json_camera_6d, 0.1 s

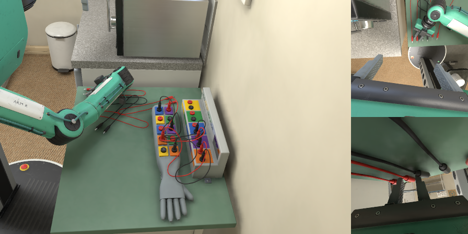R -377 -107 1433, -78 25 58, -33 62 -71, 25. L -318 -436 1211, -10 74 67, -12 66 -74, 110. Camera 931, 10 -74 -67
{"right": {"position": [-0.377, -0.107, 1.433], "rotation": [0.533, 0.745, 0.400, -0.329, 0.619, -0.713], "gripper": 0.025}, "left": {"position": [-0.318, -0.436, 1.211], "rotation": [0.988, 0.152, -0.024, -0.119, 0.657, -0.744], "gripper": 0.110}}

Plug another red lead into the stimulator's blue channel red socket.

{"right": {"position": [-0.377, -0.107, 1.434], "rotation": [0.535, 0.745, 0.399, -0.329, 0.618, -0.714], "gripper": 0.025}, "left": {"position": [-0.318, -0.436, 1.212], "rotation": [0.988, 0.152, -0.023, -0.118, 0.657, -0.744], "gripper": 0.110}}
